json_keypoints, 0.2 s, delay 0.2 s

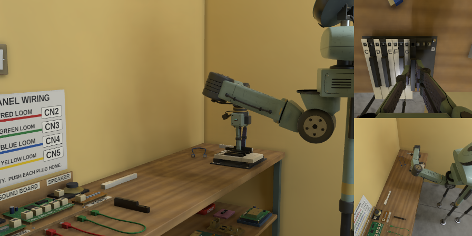R 518 -450 64, 0 -1 -100, -29 -96 1, 11. Base. Camera 315 1402 440, 25 -96 -14, -97 -26 0
{"arm": {"points": [519.0, -449.3, 183.7, 523.1, -435.1, 63.6, 513.9, -465.2, 63.8]}, "base": [0.0, 0.0, 0.000]}

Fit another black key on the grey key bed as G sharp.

{"arm": {"points": [519.4, -449.8, 176.8, 521.8, -441.1, 56.7, 515.8, -460.6, 56.9]}, "base": [0.0, 0.1, 0.000]}
